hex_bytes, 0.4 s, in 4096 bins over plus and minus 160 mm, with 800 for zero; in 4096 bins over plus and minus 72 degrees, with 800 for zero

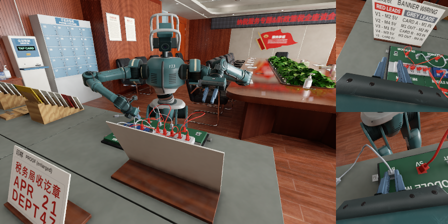R -212 452 1000, 31 72 62, 89 0 -45, 15. L 190 244 729, -37 69 -62, -86 0 51, 30. Base. Camera 512, 0 38 92, 100 1 0

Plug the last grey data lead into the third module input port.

7A37F8860800800800FFF800800800800800800BAA800800800
